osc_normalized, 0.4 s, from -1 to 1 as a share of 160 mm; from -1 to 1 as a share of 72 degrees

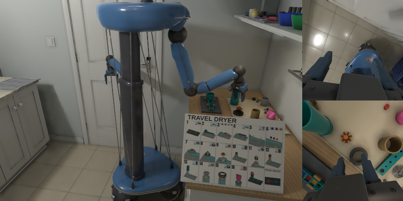R 433 -496 937, 31 -1 -95, -2 -100 0, 40. L 80 564 857, 0 0 -100, 80 -60 0, 94. Base. Camera -923 -1092 1547, 61 67 -42, 74 -67 0

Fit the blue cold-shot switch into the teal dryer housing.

[0.018, -0.729, -0.001, -0.009, -0.052, -0.330, 0.14, 0.000, 0.000, 0.000, 0.000, 0.000, 0.000, -1.00, 0.000, 0.000, 0.000]
